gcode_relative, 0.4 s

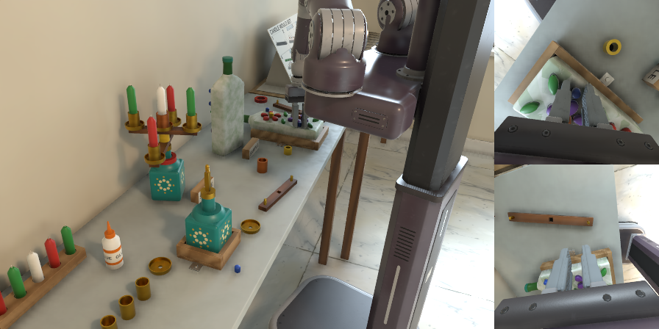R 373 -340 181, 1 0 -100, -98 -17 -1, 19. L 316 -143 74, -9 10 -99, 71 70 0, 21. Base. Camera -341 1036 659, 52 -70 -49, -80 -60 2

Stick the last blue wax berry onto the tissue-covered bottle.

T1 G91 G1 X0.0 Y0.0 Z0.0 A0.0 B0.0 C0.0 S18.5
T2 G91 G1 X-0.7 Y4.4 Z21.9 A0.0 B0.0 C0.0 S27.0
